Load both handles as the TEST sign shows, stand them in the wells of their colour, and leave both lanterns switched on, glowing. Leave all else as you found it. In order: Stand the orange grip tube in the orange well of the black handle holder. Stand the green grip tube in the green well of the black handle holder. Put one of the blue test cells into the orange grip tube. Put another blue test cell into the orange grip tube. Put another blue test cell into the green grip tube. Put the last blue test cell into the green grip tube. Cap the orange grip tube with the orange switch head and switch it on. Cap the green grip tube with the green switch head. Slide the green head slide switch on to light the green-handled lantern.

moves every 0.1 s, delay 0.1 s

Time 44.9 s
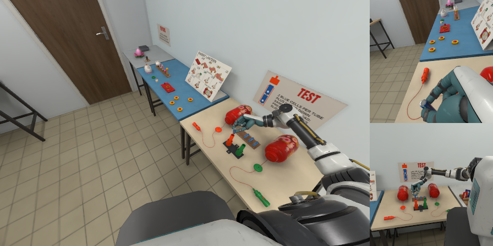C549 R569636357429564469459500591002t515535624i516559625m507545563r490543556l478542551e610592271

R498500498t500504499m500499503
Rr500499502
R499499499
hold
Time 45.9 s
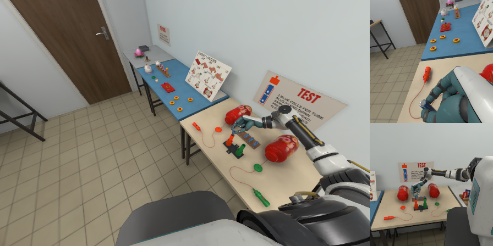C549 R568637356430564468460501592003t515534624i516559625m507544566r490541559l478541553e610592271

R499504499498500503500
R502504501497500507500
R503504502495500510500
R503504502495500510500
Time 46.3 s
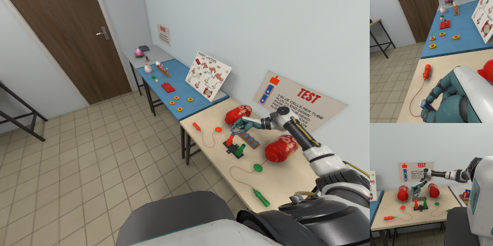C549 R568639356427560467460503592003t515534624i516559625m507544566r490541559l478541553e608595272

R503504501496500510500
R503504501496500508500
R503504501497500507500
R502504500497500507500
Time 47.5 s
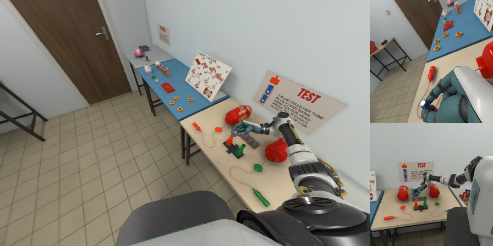C549 R570645357416538461460503591003t515534624i516559625m507544566r490541559l478541553e597603282

hold
hold
Rt501503499i500498499
R499499499t499500500i500499500
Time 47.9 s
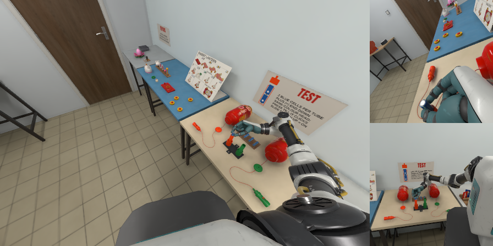C549 R570645357416538461460503591003t515534624i516559625m507544566r490541559l478541553e598602281

Rt500498500i500502500
R499497499t500496500i500504500
R501493499
R503490500t500497500m500500502r500500501l500499501
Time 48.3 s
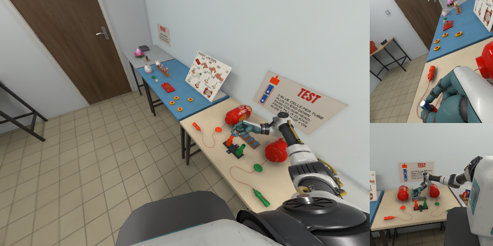C549 R570645357416538461460503591005t515532624i516561625m507544566r490541559l478541553e597602282

R504491501501500498500t500498500i499502500m500499503r500500503
R506494503503500495500m500498504r500500504l500499502
R515500506508499488500m500499504
R523506510513498480500r500500502l500500502
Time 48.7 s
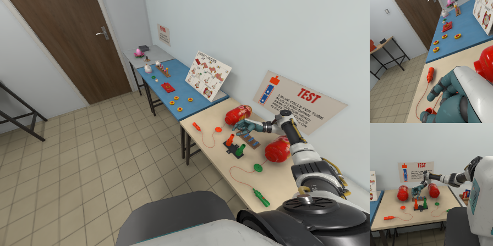C549 R572642358417540462460503591009t515529624i516564625m507543569r490541561l478540554e599601282

R529512512515497474500m499500502r500500502
R532517513516497471500m499500502r500500502l500500502
R532520512516496472500m500501502
R530522512515495473500r500499501l501500502
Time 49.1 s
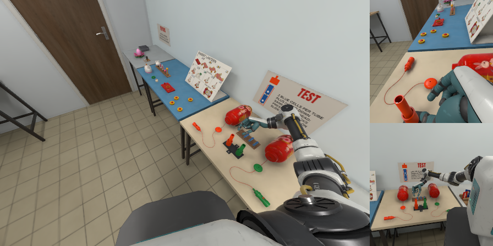C549 R585649364438573471456499590010t515529624i515565625m506542572r490541564l478540557e600598283

R526520511513495475500m500501501r500499501
R522517510511495478500
R518514509509496482500l500499501
R513512507507497485500
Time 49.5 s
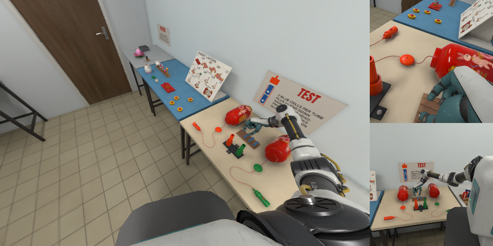C549 R598659369470594484449498586010t515529624i515565625m506543574r490540565l479540558e598600284

R508509504505498491500
R503505501503499496500
R500501500501499498500
hold
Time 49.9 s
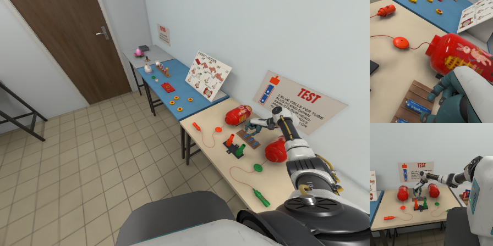C549 R603664372484598491446499584010t515529624i515565625m506543574r490540566l478539559e596601285

R499498499500500500500
hold
hold
hold
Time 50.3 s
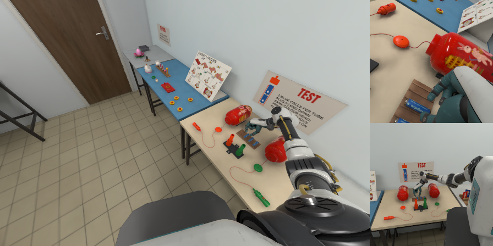C549 R604664372485598491446500584010t515529624i515565625m506543574r490540566l478539559e596602285

hold
R498498498
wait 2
R499497498
hold
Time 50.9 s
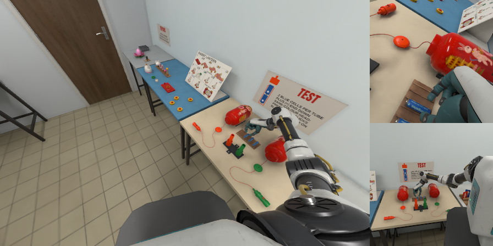C549 R603664372485598491446500584010t515529624i515565625m506543574r490540566l478539559e596602285

hold
R499503499
R499508498500501499500
R499510498
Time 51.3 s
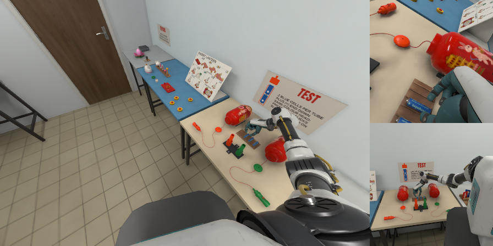C549 R603665372485598491446500584010t515529624i515565625m506543574r490540566l478539559e596602285

R499509498t500505500i500496500
R499505499
R499502499i500495500
Rt500504500i501495500
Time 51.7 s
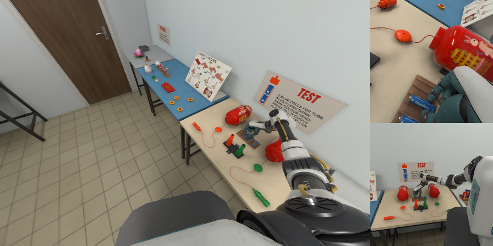C549 R603669372486599491446500584005t515533624i515562625m506543574r490540566l478539559e594603286

Rt500499500i500499500
Rt500504499i500496499
Rt501509497i501492497m500500497r500500497l501501498
Rt501510497i502491497
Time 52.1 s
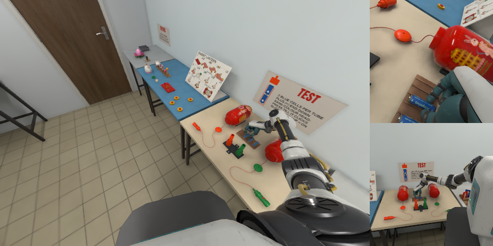C549 R604669372486599491446500584003t515534624i516560626m506543574r490540566l478539559e594603286

Rt501511496i502489496m500500497r500500497l501501497
R499496498t501511497m500500497r500500497
R499493498m500500497l501500498
R498491499m500500497r500500497l500500498
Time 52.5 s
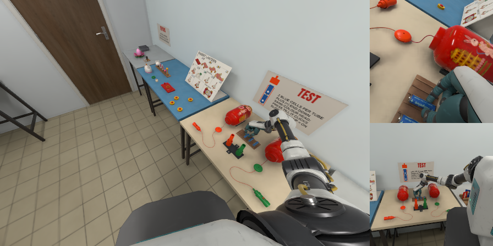C549 R603669372486599491446500584002t515535624i516559625m506544570r490540562l479540556e594603286

R496490500501499497500
R490486502503496490500m500500497r500501497l500500498
R482481504505493482500
R475478503509491477500m500500497r500501498l500501498
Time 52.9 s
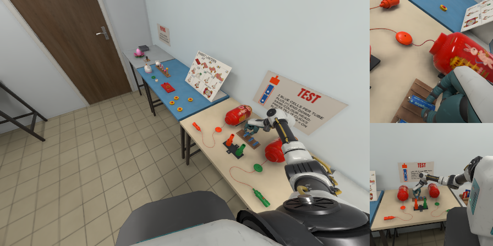C549 R601665373496600493443503582002t515535624i516559625m506544567r490541559l479540554e595604283

R472477501513491474500
R470475498516491475500m500501498r500501498l500501498
R468473495518491476500
R467471491521491478500
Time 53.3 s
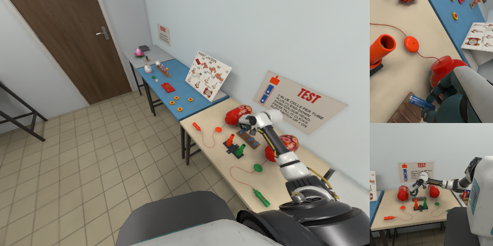C549 R591655374531594514435510576002t515535624i516559625m507544564r490542557l478541552e596610272

R466471486523492479500i501490497m500501499r499502499
R466471480523493481500
R468472476522494484500
R473477475519495487500
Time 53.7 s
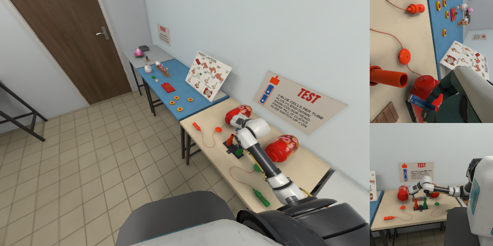C549 R578642369552572546430505571002t515535624i516559625m507545563r490543556l478541551e591619258

R480484477515496489500
R485491480511497492500
R488495483508499494500
R491499487506499495500
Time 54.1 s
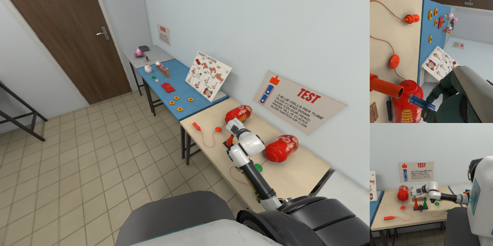C549 R571636360558553562427501568002t515535624i516559625m507546563r490543556l478541551e584625243

R493501490504499497500
R495502494502500498500
R497503497501500499500
hold
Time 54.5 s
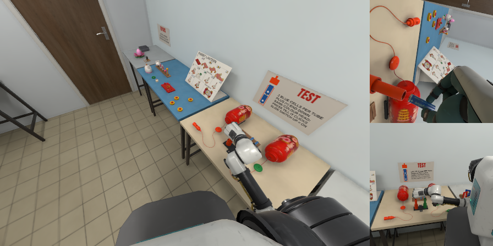C549 R569636356560547565426500568002t515535624i516559625m507546563r490543556l478541551e578627236

hold
hold
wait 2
R498499502
hold
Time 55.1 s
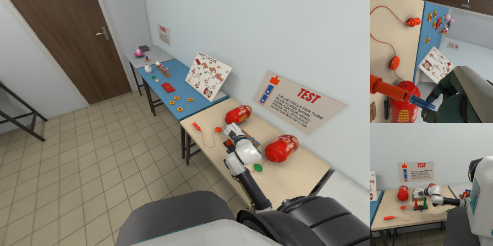C549 R569636356560547565426500567002t515535624i516559625m507546563r490543556l478541551e578627235

R499500501
hold
R499499500
hold
R499501500501500500500
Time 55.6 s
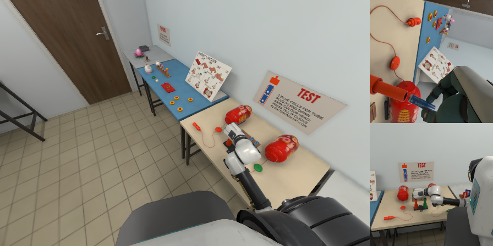C549 R569637357560547565426500567002t515535624i516559625m507546563r490543556l478541551e578627236

R500503499503501501500
R500505500
R500505501502500499500
R499505501504500497500
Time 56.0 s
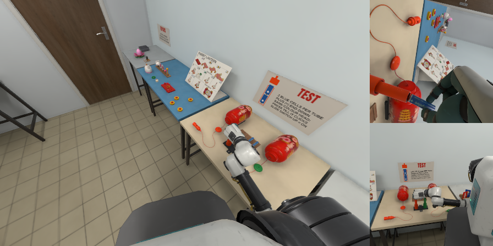C549 R569639357560546566427498568002t515535624i516559625m507546563r490543556l478541551e577627234

R498504498507500494500
R496505497509500492500
R496505497509500492500
R496505497508500493500
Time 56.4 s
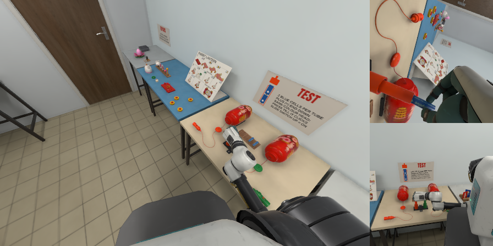C549 R569640356563533570427497568002t515535624i516559625m507546563r490543556l478541551e574628231

R496504498507500493500
R496504498506500494500
R496505499505499495500
R497505499504499496500
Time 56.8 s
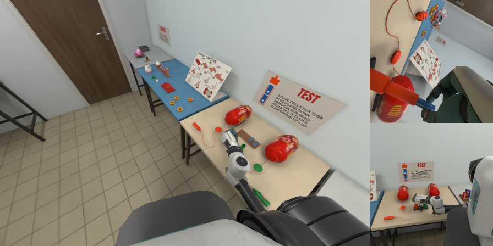C549 R568643355566520572427497568002t515535624i516559625m507546563r490543556l478541551e575627229

R498505500
R499504500501500499500
R499503500
hold
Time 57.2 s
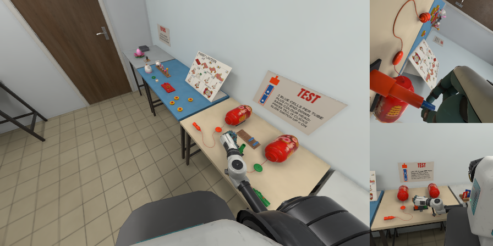C549 R567645355566516573426497567002t515535624i516559625m507546563r490543556l478541551e577626230

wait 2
R499499501t501507498i501494498
Rt500501500i500499500
Rt500498500i500502500
R498498500t500496500i500504500
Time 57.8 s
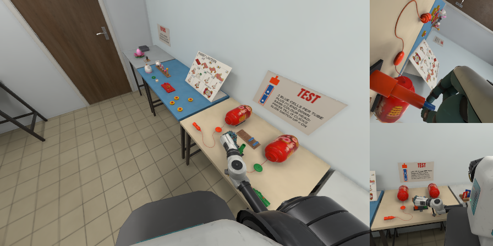C549 R567646355566516573426497567003t515534624i516559625m507546563r490543556l478541551e578626230

R497494499t500496500i500504500
R497491497m500500501
R498491498500500501500t500498500m500501503r500499502l501498503
R502492500499501503500m500498507r500498506l501498505
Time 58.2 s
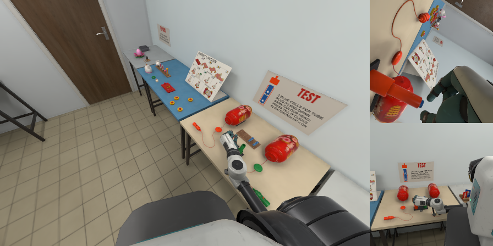C549 R567644354566516573426497567009t515530624i516564625m507546563r490543556l478541551e577626229

R512491505497503507500t500499500m500498508r500498504l500499504
R521491510495505512500r500498506l500500502
R526495516493506516500m500501503r500499505l500500502
R528501519490507517500i499501500m500500502r500499505
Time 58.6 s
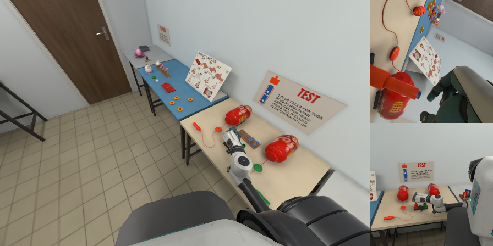C549 R572641356566526570429493570010t515529624i516564626m507543571r490541561l478540555e580625231

R527506521488506516500m499500502r500500502
R525510521486505516500r500500501l501500502
R524513520484505516500m500500502
R523515519482504515500m500500501
